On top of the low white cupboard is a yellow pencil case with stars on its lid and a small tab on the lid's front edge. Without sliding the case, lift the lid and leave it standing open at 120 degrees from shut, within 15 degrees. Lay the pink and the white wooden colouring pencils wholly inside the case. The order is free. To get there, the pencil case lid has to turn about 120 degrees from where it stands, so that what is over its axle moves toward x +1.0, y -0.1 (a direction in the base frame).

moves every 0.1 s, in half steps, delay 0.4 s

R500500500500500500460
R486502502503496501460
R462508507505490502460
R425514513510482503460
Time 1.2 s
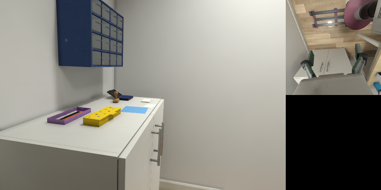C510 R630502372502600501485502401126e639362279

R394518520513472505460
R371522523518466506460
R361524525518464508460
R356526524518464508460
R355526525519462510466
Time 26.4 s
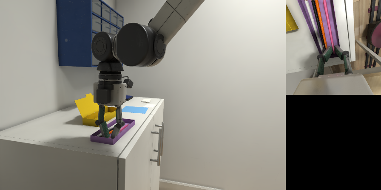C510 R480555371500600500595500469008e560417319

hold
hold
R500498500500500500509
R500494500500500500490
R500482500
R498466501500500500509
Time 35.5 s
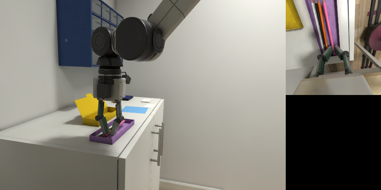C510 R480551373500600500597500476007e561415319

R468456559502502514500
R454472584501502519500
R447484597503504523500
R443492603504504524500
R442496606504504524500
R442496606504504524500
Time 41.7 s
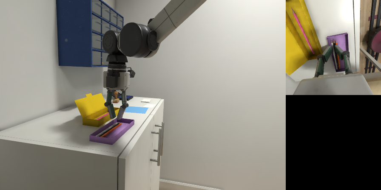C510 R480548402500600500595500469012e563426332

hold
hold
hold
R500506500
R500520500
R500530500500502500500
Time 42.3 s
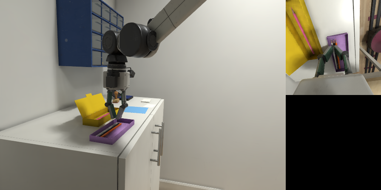C510 R480548402500600500595500469000e563426332

R500532500
R500524500
hold
hold
hold
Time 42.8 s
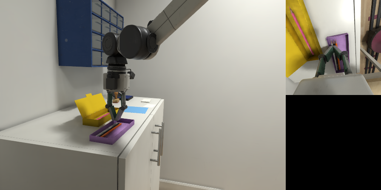C510 R480551402500600500595500469000e563427332

hold
R506502498500500500518
R509502496
R513504495
R512506497
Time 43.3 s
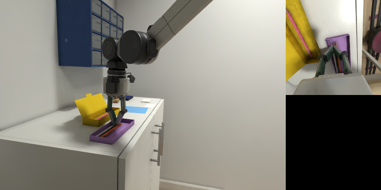C510 R480553402500600500595500468000e562429332

R510508498
R508508499
hold
hold
hold
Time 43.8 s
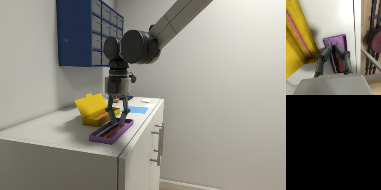C510 R482553402500600500595500468017e563428332

hold
R502494499
R500482500
R493474503
R483472505
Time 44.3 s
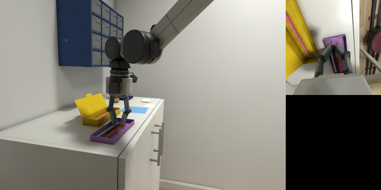C510 R483553401500600500595500468018e563427332

R483482505
hold
hold
hold
hold
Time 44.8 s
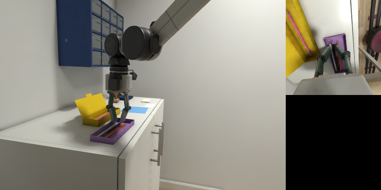C510 R482550402500600500595500468018e563426332

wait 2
R508506499500498500482
R516514496500496500500
R516522496
R510524498
R504522498
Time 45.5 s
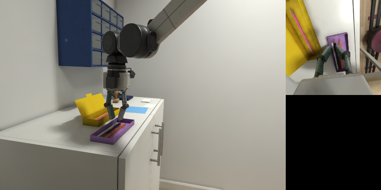C510 R480549402500600500595500468018e563426332

R502518499
R502512499
R504506498500502500500
R506504500500506500500
R510502498500508500500
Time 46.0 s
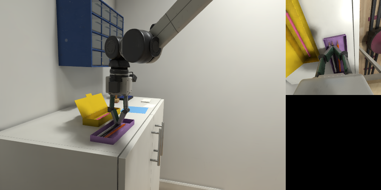C510 R483553402500600500595500470000e563427332

R510502498500510500500
R511502495500510500500
R509502496500510500500
R509502496500510500500
R507498497
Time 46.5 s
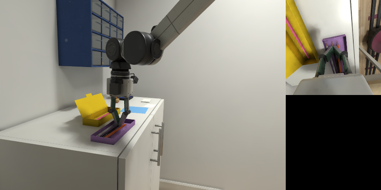C510 R484554401500600500595500467000e563427332

R504494498
R498488501500498500500
R493484503500494500500
R483488505500486500500
R473494509500482500500
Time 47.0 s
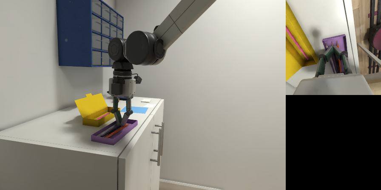C510 R486554401500600500592500462000e564425332

R471500508
R477504507
R486504503500496500500
R494502502
hold
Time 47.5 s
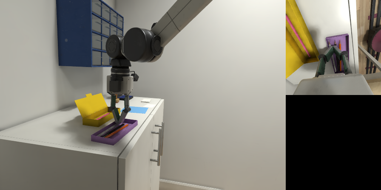C510 R483552402500600500595500468000e564426332

hold
hold
R500502500503500514500
R500502500509498527500
R503502501511498537500
R503502501512496540500
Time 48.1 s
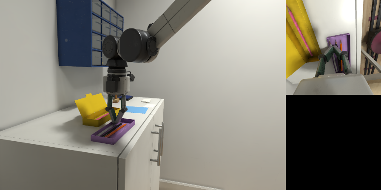C510 R481552402500600500596500471000e562428332

R503502501512496540500
R502502499511498537500
R504500500508498525500
R506502500503500514500
R507504497
